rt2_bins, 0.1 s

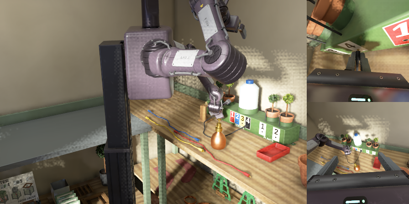R 363 -25 623, 43 75 -50, 83 -55 -10, 110. L 468 582 43, 28 79 -55, 36 -62 -70, 12. Base. Camera 49 -1255 758, 0 95 -32, 100 -1 -4

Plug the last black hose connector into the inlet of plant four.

0 128 128 128 128 128 128 0 131 129 129 129 127 127 255 128 128 128
